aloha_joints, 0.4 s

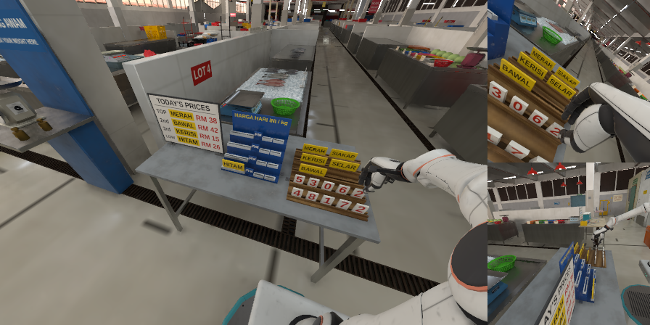R joints 23 2 114 26 33 -57, 618 -148 107, 8 0 -100, 100 1 8, 21, tips 21 46 177, 34 87 178, 9 88 178, -14 58 93, -30 56 84. Torso joints 351. Base. Head 20 42. Camera 20 185 637, 70 26 -67, 34 -94 0
[0.399, 0.040, 1.996, 0.449, 0.569, -0.999, 0.15, 0.021, 0.046, 0.177, 0.034, 0.087, 0.178, 0.009, 0.088, 0.178, -0.014, 0.058, 0.093, -0.030, 0.056, 0.084, 0.351, 0.000, 0.000, 0.000, 0.350, 0.727]

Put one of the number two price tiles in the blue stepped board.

[0.398, 0.043, 1.999, 0.455, 0.562, -1.003, 0.15, 0.021, 0.047, 0.177, 0.034, 0.087, 0.178, 0.009, 0.088, 0.178, -0.014, 0.058, 0.093, -0.030, 0.056, 0.084, 0.351, 0.000, 0.000, 0.000, 0.347, 0.727]
